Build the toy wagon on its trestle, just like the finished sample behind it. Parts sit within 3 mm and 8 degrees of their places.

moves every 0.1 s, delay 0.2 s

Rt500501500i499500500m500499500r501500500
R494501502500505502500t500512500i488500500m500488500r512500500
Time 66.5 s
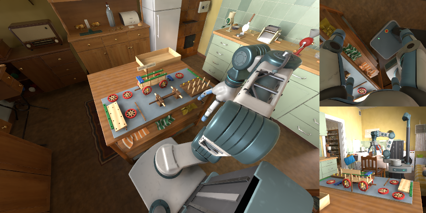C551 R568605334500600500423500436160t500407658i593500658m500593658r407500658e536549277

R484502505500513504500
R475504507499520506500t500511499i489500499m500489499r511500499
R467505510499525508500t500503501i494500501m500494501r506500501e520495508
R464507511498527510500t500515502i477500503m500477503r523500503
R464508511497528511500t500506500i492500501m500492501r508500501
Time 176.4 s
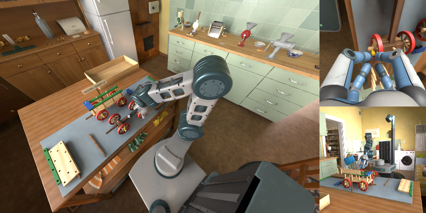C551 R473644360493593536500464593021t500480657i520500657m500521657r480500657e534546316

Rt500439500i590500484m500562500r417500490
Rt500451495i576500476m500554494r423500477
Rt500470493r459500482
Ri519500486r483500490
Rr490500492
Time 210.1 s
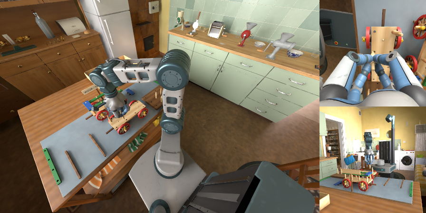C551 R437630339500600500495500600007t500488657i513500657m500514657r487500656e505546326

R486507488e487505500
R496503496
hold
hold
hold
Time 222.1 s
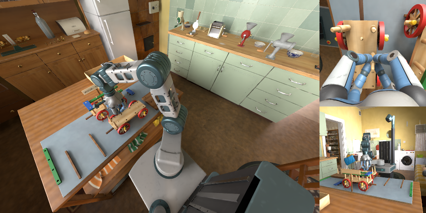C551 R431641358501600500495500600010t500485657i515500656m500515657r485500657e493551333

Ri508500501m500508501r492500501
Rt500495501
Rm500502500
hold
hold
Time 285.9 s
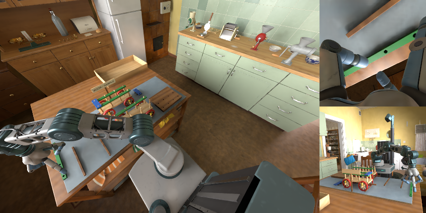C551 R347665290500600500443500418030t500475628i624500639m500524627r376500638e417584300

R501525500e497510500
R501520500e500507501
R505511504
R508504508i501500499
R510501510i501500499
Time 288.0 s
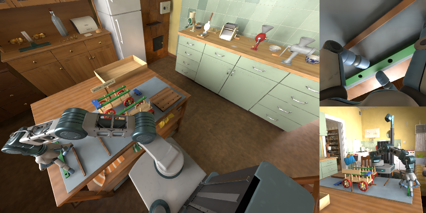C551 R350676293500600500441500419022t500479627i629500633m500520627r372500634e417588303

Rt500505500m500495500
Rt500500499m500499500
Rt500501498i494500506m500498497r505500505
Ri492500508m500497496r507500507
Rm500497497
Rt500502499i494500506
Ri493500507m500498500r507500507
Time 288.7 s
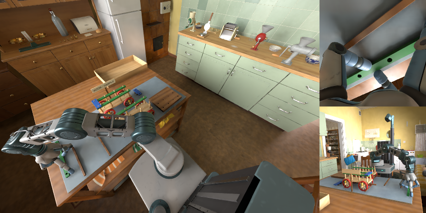C551 R350676293499600500441500419013t500484627i629500633m500516626r372500635e417588303

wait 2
R500504498
R500500498i493500507
R500495498
R500490498t500502499i493500507r507500507
R500486499i493500507m500497498r507500506
R499484500i492500506r508500506
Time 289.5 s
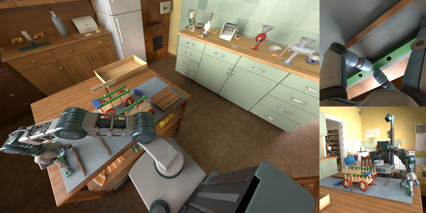C551 R350674293500600500441500420011t500485626i624500638m500515627r377500639e418586302

R500489500t500502499i492500506r507500505
Ri493500505r507500505
Ri493500505r507500505
Ri493500505m500496497r507500505
R500499500i493500505r507500505
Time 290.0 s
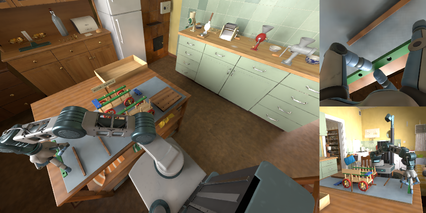C551 R350669292500600500440500420011t500485627i613500647m500515627r387500647e419584302

Ri493500504r507500504
hold
Ri496500502r502500501
R499499500i495500503r503500501
hold
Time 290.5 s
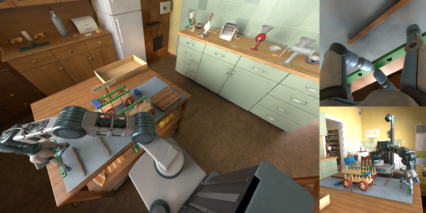C551 R350669292500600500440500420012t500485627i604500652m500515628r397500653e419584302

R500500500i496500502r504500502
Ri498500501r505500502
hold
R504493502500503500500
R512480506500510500500
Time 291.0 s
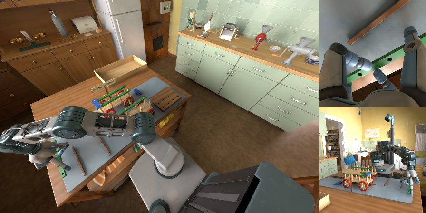C551 R350669292500600500440500420012t500485627i600500655m500516628r401500655e419585302

R520468511500516501500
R527462515501520501500
R532462518501522500500
R537466520501524500500
R540472522500525500500e540475518
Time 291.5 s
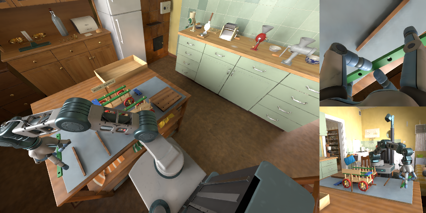C551 R359655297498600501423500437012t500485627i601500655m500516628r403500656e431571307

R542475523500524500500e541478518
R543478524501523500500
R544480524501522500500
R545482525500521500500
R545483525500521500500
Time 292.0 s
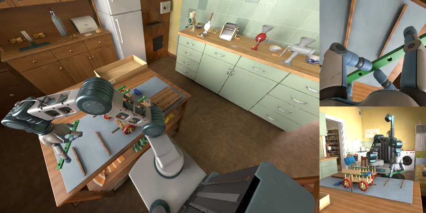C551 R380641309497600504403498475012t500485627i601500655m500516628r403500656e454558316

R546484525500521500500t500502499i498500500m500495495
R546486525500522500500
R546487526500524501500
R546488526501525501500i498500501
R546489525501524501500
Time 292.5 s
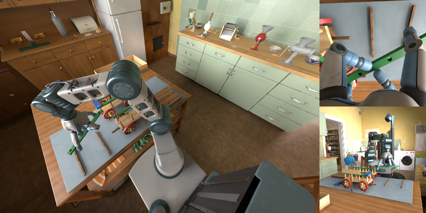C551 R404633322497600505401496514012t500485628i599500655m500515627r403500656e478550322

R546491525500522501500
R547492526500520500500
R547494526500517500500
R547496525500511500500
R547498526500505500500
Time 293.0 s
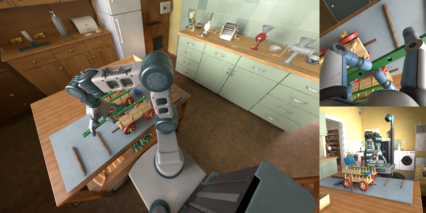C551 R428628335496600507415493552012t500484628i598500655m500515627r403500656e503546325

R546503526
R545510525
R540515522
R534515518
R523511513
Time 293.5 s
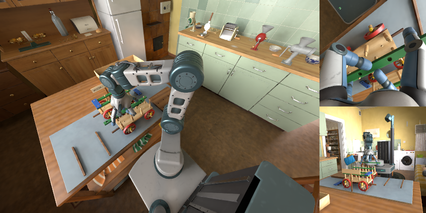C551 R453630348496600507419492558012t500484628i598500655m500515627r403500656e523546322

R510505506
R502501501
hold
Rt500503498m500496497
R500501500500500499500
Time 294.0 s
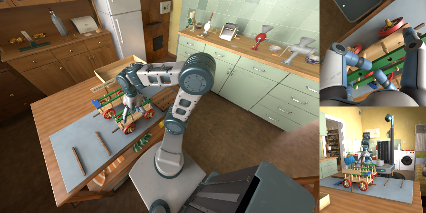C551 R461634353496600507419493558012t500484628i598500655m500515627r403500656e526546321

R499503500498500497500
R499504501496499494500
R499505501496499495500
R500506501498500497500
R501506500
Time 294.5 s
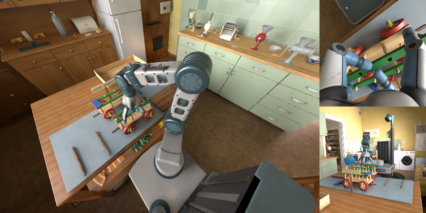C551 R461635353502600504418499558012t500485628i598500655m500516628r403500656e521546323

R500508500
R500511500
R500513500
R500509500
hold
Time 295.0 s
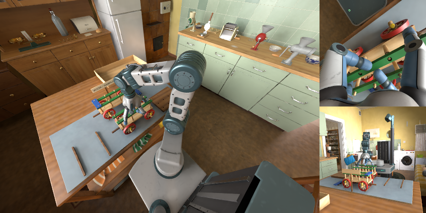C551 R461640353503600503418501558012t500485628i598500655m500516628r403500656e518546324

hold
hold
Rt500501499m500498498
Rt500499500i501500500m500500499
Rt500498500i501500500m500502500
Rt500495500i499500500m500505500
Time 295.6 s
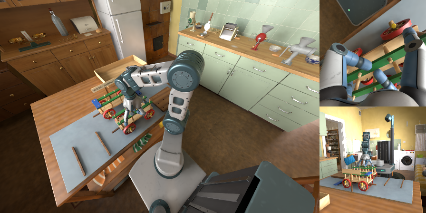C551 R461642353503600503418501558012t500485628i598500655m500516628r403500656e518546324

Rt500491500i507500496m500509500r492500496
Rt500493500i515500491r486500492
Ri518500489r481500488
Ri517500488r483500489
Rr487500491
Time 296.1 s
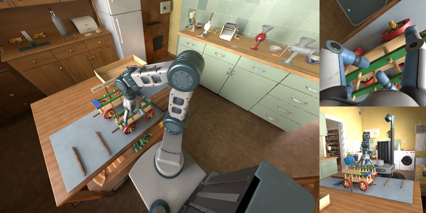C551 R461642353503600503418501558029t500476628i608500650m500524628r394500651e518546324

Ri508500494
Rr496500496
Ri503500498
Rr498500498
R500498500
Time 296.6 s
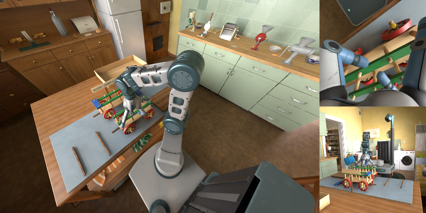C551 R461642353503600503418501558030t500476628i624500638m500525628r377500639e518546324

R500489500
R500478499
R500474500
R500477500
R500487500
R500495500
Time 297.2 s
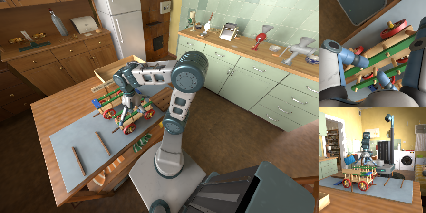C551 R461633353503600503418501558030t500476628i624500638m500525628r376500638e522546322

hold
hold
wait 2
R500501500
hold
hold
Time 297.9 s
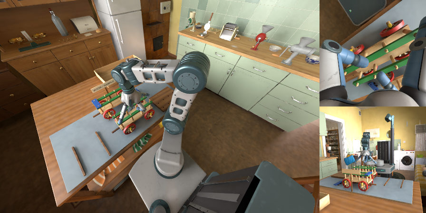C551 R461631353503600503418501558030t500476628i624500638m500525628r376500638e522546322

hold
Rt500498504m500502504
Rt500485518m500515519
Rt500464529m500541531
Rt500443525m500556526
Rt500451511m500549512
hold
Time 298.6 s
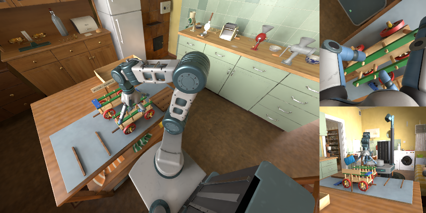C551 R461631353503600503418501558080t500450653i624500638m500549653r376500638e522546322

Rt500487497m500517497
Rm500509498
hold
R499496507500496500500t500512500m500489500
R497489520499491500500
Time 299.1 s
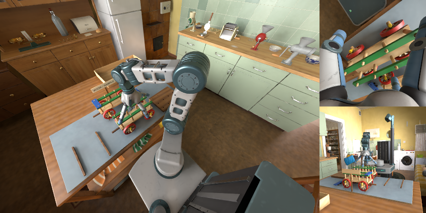C551 R461631353503600503418501558160t500407657i624500638m500592657r376500638e522546322

R495485533499486500500t500511500m500489500
R494484540499484500500t500511499m500490499
R493486543500483500500t500511500m500489500
R493489544500483500500t500511500m500489500e480504521
R493492545500482500500t500512500m500489500
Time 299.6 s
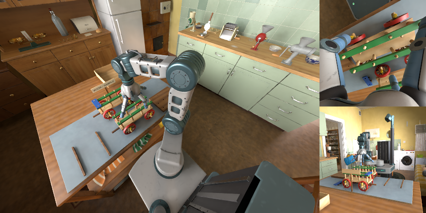C551 R459625367502600501408502539133t500425657i624500638m500577658r376500638e514546327

R493495546500482500500t500512500m500489500
R492498546501483500500t500512500m500489500
R492500545501483500500t500512500m500489500
R493503545500483500500t500512500m500489500
R492507545500483500500t500512500m500488500
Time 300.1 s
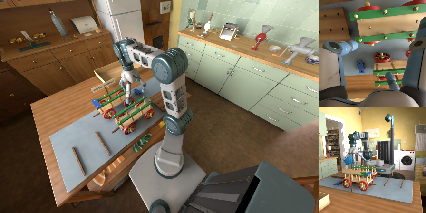C551 R455621391502600501400502508098t500444658i624500638m500561658r376500638e503550340

R492512545501483501500t500512500m500488500
R492516543501482501500t500511500m500488500
R493521541501482500500t500505500m500487500
R493526537500482500500m500497499
R494531533500483501500t500506499i499500501m500493498r501500501
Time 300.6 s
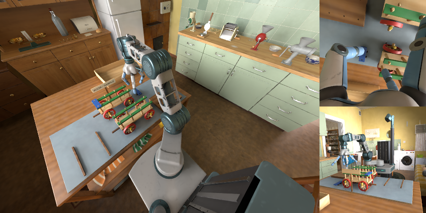C551 R452627414501600500403501476063t500462658i624500638m500544658r376500638e492560357

R496536528501483501500t500502500i500500499m500496500r500500499
R495541522501482501500t500502499i499500500m500494499r501500500
R496543516501482501500t500499500i501500499m500499500r499500499
R498542512501484501500
R498539507501486500500m500501501e498519509
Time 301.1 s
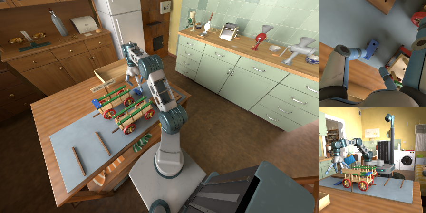C551 R450645429501600499416500446051t500465657i623500638m500535657r377500638e486571369

R498528503500490500500
R499513501500495501500
hold
R500500499501500500500
hold
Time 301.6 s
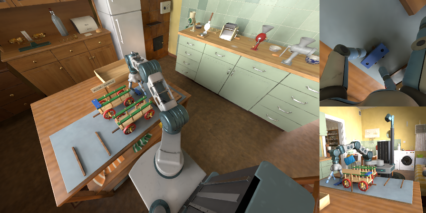C551 R449659432500600500427500431052t500465657i624500638m500536658r376500638e486577372

hold
R497510498
R495520495
R495523496
R498517498
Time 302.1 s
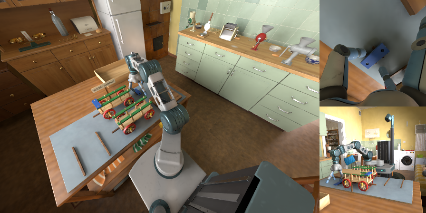C551 R448662431500600500427500431052t500465657i624500638m500536658r376500638e485578372

R500509500
hold
hold
Rt500505501m500494500
Rt500511501m500487500
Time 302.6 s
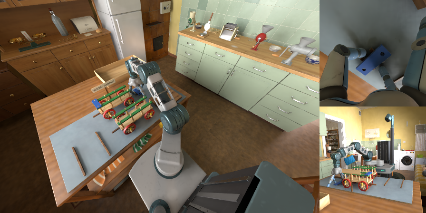C551 R447668430500600500427500431052t500465657i624500638m500536658r376500638e484580373

R500501500t500512500m500487500
Rt500503499i499500501m500496499r501500501
Rt500506497i496500503m500491496r504500503
Rt500509496i493500506m500486494r507500506
Rt500511496i493500506m500484494r507500506
